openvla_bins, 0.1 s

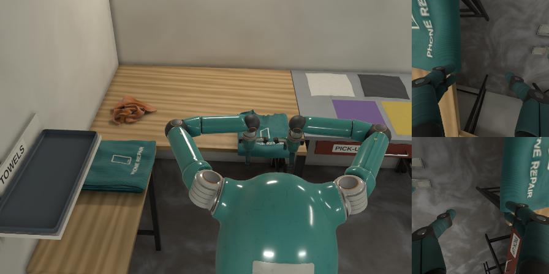R 369 90 1805, 0 60 80, 5 -80 60, 89, tips 0 -54 146, 12 52 146, -12 52 147. L 184 82 1812, 1 58 81, -5 81 -58, 89, tips 0 54 146, 12 -52 147, -12 -53 147. Base. Camera 2074, 0 -78 -63

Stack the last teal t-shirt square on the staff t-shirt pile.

129 130 129 138 129 127 182 128 128 128 128 128 128 128 128 128 128 129 130 137 128 128 182 128 128 128 128 128 128 128 128 128 128 128 128
